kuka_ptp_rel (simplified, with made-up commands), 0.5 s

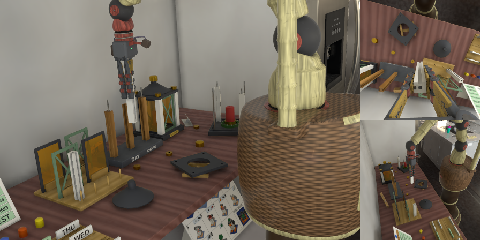R joints -11 15 28 91 1 46 -9, 596 112 322, 0 1 -100, -32 95 1, 22. Torso joints 425. Base. Camera -476 1175 697, 60 -74 -31, -79 -61 -7

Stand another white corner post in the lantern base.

PTP_REL {A1 11.79, A2 -1.62, A3 0.21, A4 1.29, A5 -0.21, A6 -0.04, A7 -13.09}
GRIP(9.7)
